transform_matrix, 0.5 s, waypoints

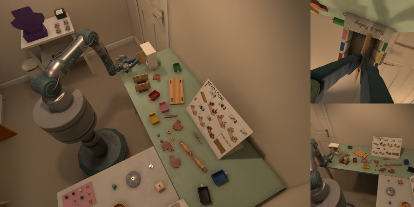R 730 -52 106, 89 -45 1, 45 89 0, 3. Base. Camera -55 -995 1164, 39 41 -82, 61 -78 -10
matrix: 0.008 0.448 0.894 0.730 -0.009 0.894 -0.448 -0.052 -1.000 -0.004 0.011 0.106; gripper: 0.003
base: 0.000 0.000 0.000

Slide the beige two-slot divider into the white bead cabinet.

matrix: 0.007 0.447 0.894 0.750 -0.009 0.894 -0.447 -0.063 -1.000 -0.005 0.010 0.106; gripper: 0.000
